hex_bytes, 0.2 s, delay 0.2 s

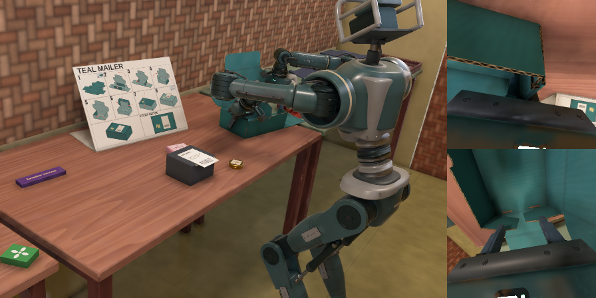R 291 633 1948, -2 100 -2, -70 0 71, 71. L 109 691 1788, -34 87 37, -74 0 -67, 9. Base. Camera 723, 4 41 91, 99 -10 0

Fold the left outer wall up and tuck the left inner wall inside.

8D282D8448047ED7BD56B8168E67F67F28007DEF22800800800
